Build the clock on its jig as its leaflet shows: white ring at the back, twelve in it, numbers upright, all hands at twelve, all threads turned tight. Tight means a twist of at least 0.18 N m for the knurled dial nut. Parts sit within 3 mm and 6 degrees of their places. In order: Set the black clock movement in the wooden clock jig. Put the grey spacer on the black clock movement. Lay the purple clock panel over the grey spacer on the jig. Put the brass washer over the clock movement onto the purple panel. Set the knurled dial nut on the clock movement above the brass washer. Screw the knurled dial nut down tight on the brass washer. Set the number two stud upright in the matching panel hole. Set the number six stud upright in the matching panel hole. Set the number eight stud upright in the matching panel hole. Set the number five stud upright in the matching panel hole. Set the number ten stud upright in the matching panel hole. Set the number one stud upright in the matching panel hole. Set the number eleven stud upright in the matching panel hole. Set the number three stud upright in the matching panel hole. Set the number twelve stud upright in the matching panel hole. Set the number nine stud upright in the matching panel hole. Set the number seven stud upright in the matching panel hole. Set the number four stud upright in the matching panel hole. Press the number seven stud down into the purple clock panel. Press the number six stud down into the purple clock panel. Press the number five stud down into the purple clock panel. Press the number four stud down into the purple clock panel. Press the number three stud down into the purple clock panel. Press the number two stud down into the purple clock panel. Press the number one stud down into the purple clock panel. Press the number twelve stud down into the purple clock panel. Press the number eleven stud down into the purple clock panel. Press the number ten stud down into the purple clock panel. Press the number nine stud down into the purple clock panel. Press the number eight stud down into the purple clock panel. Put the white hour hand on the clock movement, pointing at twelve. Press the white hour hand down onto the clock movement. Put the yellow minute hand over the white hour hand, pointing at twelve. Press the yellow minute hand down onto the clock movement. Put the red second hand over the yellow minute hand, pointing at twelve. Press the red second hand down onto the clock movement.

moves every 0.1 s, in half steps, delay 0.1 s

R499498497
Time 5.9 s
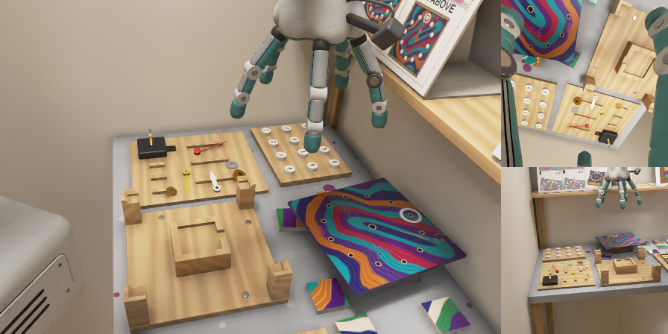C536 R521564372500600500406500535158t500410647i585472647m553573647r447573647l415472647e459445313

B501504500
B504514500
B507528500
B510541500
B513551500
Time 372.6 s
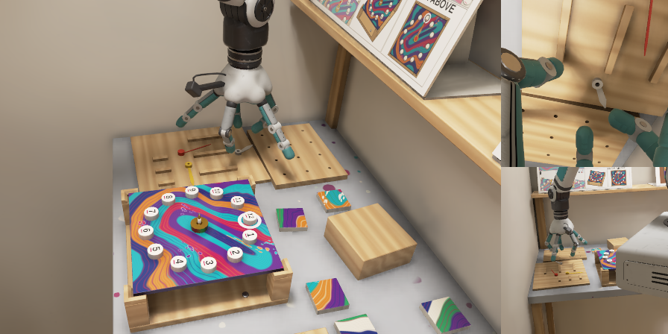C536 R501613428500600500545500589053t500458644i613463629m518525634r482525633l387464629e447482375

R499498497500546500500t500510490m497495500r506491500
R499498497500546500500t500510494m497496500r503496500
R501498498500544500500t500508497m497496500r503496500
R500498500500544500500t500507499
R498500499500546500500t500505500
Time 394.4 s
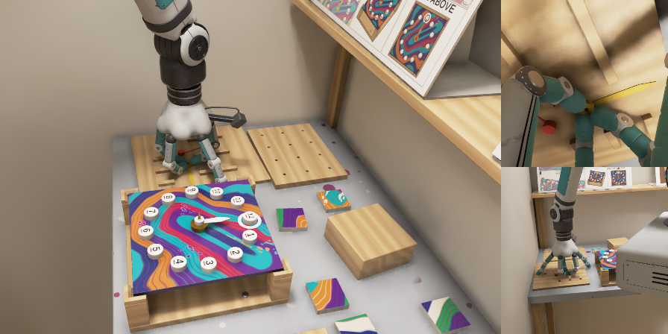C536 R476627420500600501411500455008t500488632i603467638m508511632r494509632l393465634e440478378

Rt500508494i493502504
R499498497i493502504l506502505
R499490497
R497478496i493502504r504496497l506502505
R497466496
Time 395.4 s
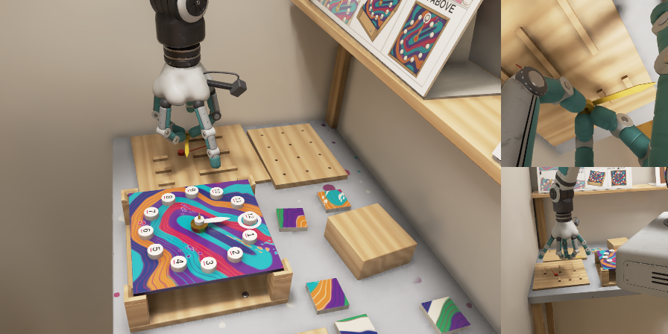C536 R476607418501600500404501472008t500488632i590471645m507511633r494508632l400468640e435466370

R510486460499592502500i499500500m497492494l501500500
R510494460499594502500
R506496459500594500500l502500501
R508496460500594500500l505501503
R505498461498592499500
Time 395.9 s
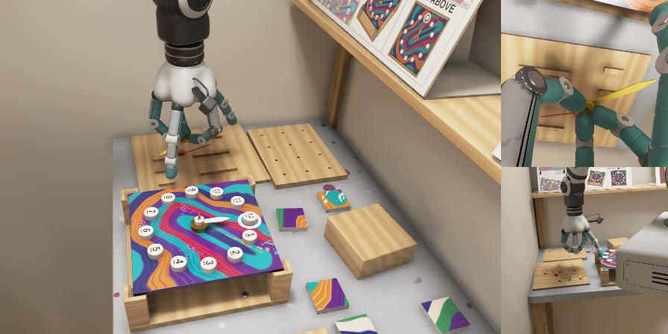C536 R478604408500600500416500555008t500488633i589471645m508511633r494508632l402468641e434461363

R507498461498592499500
R507496461500592500500
R508496460500594500500
R506496459500594500500
R508496460500592500500
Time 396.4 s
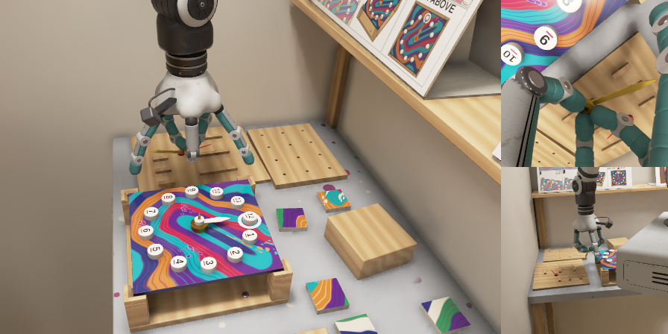C536 R480604397500600500488500599008t500488633i589471645m508511633r494508632l406469643e435459358

R507496461500592500500
R507498461500594500500
R506498459500594500500
R506496459500594500500
R507496461500592500500r503497497
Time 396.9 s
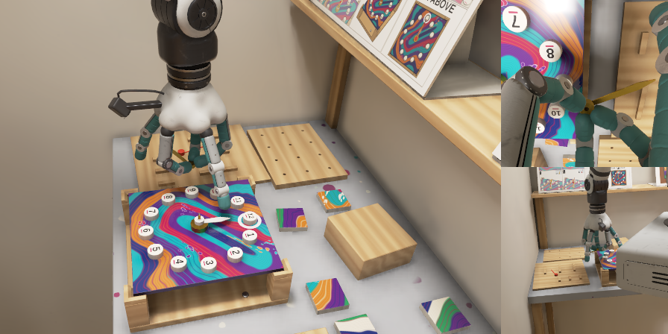C536 R482603387500600500568500573008t500488633i589471645m508511633r494508632l406469643e436457353

R507496461498592499500
R506496459498594499500
R506496459500594500500
R506496459500592500500
R507496461500592500500
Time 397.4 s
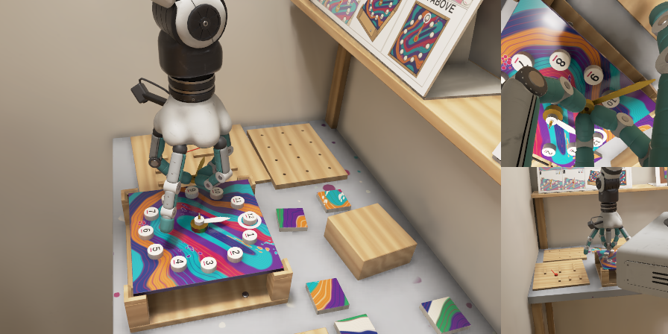C536 R484603377500600500600500495008t500488633i589471645m508511633r494508632l406469643e436455348

R507496461500594500500
R507498461500594500500
R506500459500594500500
R505502465498582499500
R504508473498564499500
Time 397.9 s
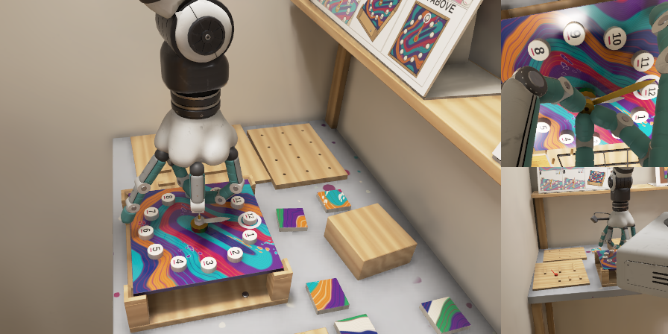C536 R486602366499600500560500420008t500488633i589471645m508511633r494508632l406469643e437454343

R501508483500540500500
R500504491501518498500
hold
hold
Rt501509493m496492494r502498498
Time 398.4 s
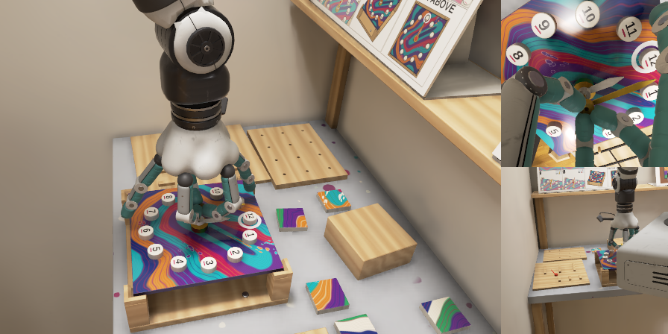C536 R487604363500600500539500408008t500488633i589471645m508511633r494508632l406469643e438454341

hold
R498504499500498500500
R496512498500496500500
R495516497500496500500
R497518496
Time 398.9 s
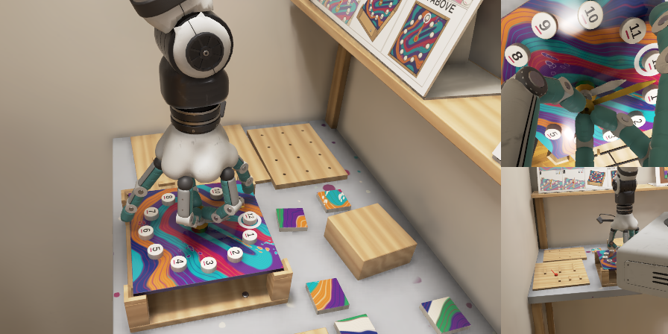C536 R487606363500600500540500409008t500488633i589471645m508511633r494509632l406469643e439455342

R499514497500498500500
hold
R498500499
hold
hold
R498500499500494500500
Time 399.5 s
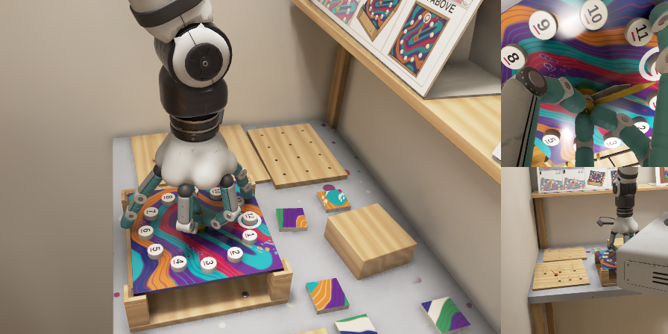C536 R487608363500600500541500409008t500488632i589471645m508511633r494509632l406469643e441456343

R498500499500490500500
Rm497491493
hold
hold
Rt500504497m498495497r501499499
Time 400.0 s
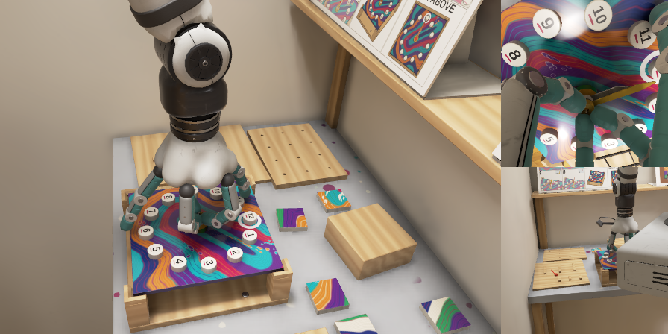C536 R487608363500600500545500411008t500488632i589471645m508511632r494509632l406469643e441456343

Rt500499500m499500500r500499500
Rm500501500r500501500
Rt500499500m501501500r500501500
Rt500499500m501501500r499501500
Rt500499500m501501500r499501500
Rt500495500i501500499m503504500r496505500l499500499
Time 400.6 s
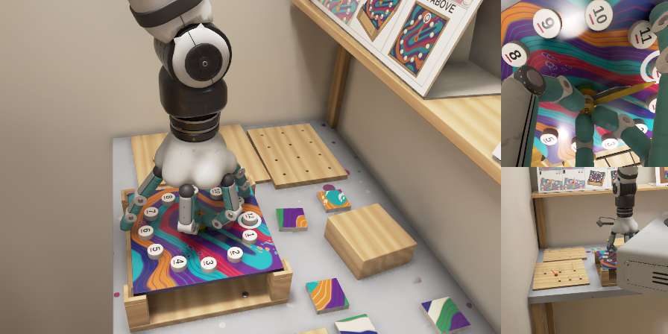C536 R486608363500600500545500411011t500487632i589471645m509513633r493510632l406469643e441456343

Rt500495500i512496494l490497493
Ri513496492m502502500l488496492
Rt500499500i515495490m500499500l487496491
Ri512496491m500499500l490497492
Ri510497492l493498494
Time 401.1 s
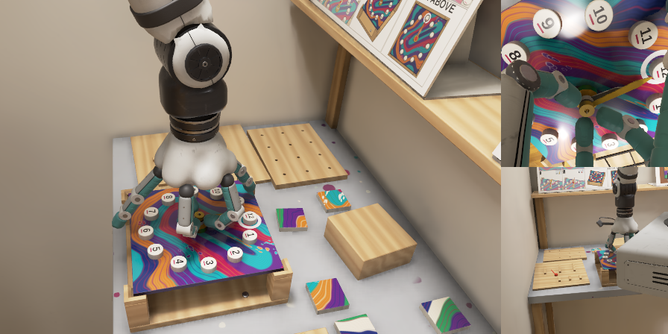C536 R486608363500600500545500411021t500481633i602467638m511516633r489515632l395466636e441456343

R498496499i506498495
R498490499l496499496
R499488497i502500498l497499497
R499486497
R498488499l497499497
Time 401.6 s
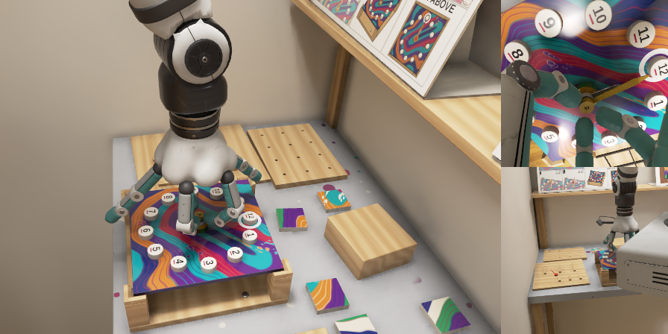C536 R486607363500600500545500411021t500482633i612463630m511515633r489515632l389464631e440456342

hold
hold
hold
Rt500503500m498497500r502498500l499500498
Rt500505500m497496500r503496500
Rt500505500m497496500
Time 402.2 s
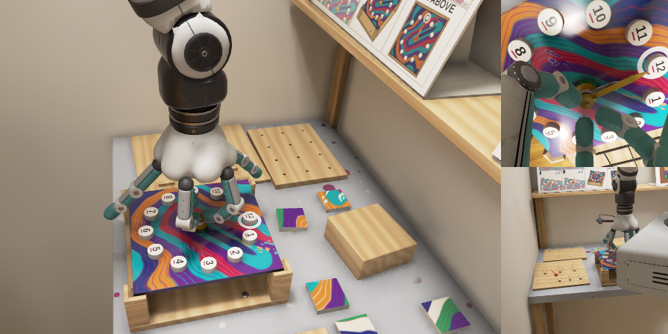C536 R486605363500600500545500411018t500483633i613464629m510514633r490514632l390464631e439455342

Rt500505500m497496500r503496500l497499497
Rt500502499i500500501m499498499r501499499
Rt500505496i498501502m497495496r503496497l499499499
R501500498t500501500i500500501m499499500r500499500l496499497
R501504498t500503499i498500502m498498499r502498499l498499498
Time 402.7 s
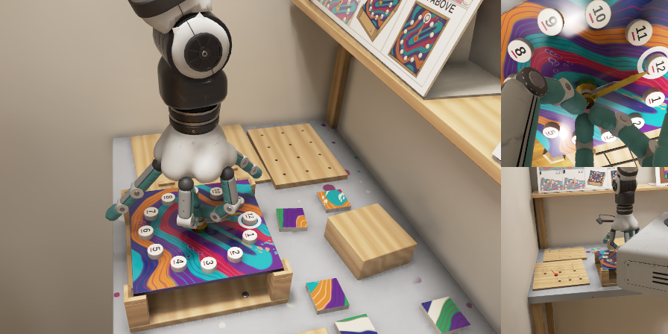C536 R486605363500600500545500411005t500490630i612464630m507508631r493509631l391465633e439455342

R502508501t500504497i494502505m497497497r503497497l501501501
R502508501t500498502i501500499m500501501r501500501l498499498
R500506500t500497503
hold
Rt500497502
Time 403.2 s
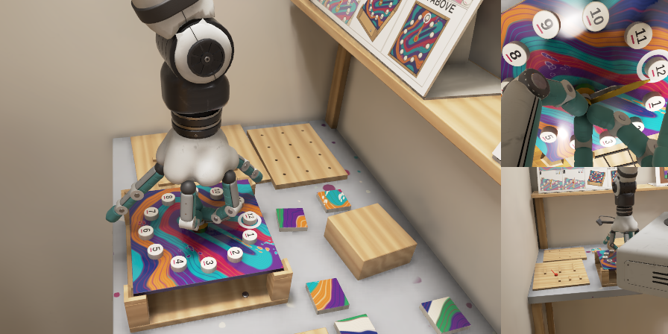C536 R487607363500600500545500411003t500491631i612464630m507507631r493508631l388463630e440456343

Rt500497502
hold
R500506500t500497502
R500510500t500497503
R498514499
R498520499t500496504
R498520499
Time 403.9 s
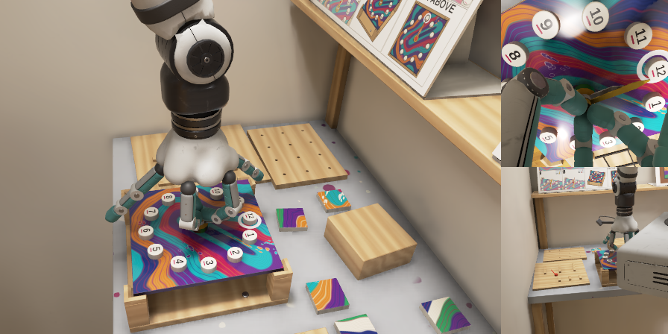C536 R487607363501600500545500411004t500490631i613464629m507507631r493508631l387463629e441456343

Rt500497503r500502502
Rt500500501i498500502m499501501r501500501l501501501
Rt500502500i494502505m498499500r502499500l504501503
Rt500505498m496497498r504497498l506502505
R498510499t500503499i496501503m497499499r503498499l504501503
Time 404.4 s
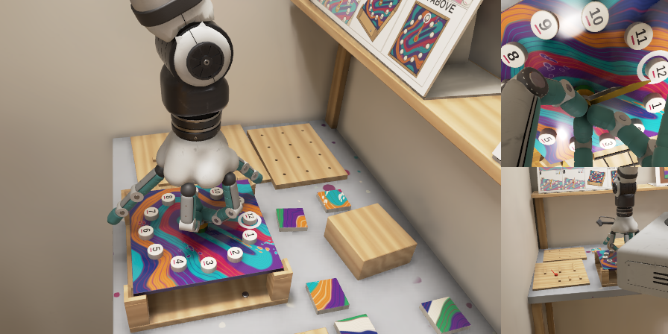C536 R487608363501600500545500411003t500491629i609465632m507507629r493507629l390464632e441456343

R498498499t500497501i502499499m500503501r500502501l499500500
R498484499t500491504i505498496m503508503r497506503l496499496
R498472499t500490504i505498496m504509503r496508503l495499496
R498474499
hold
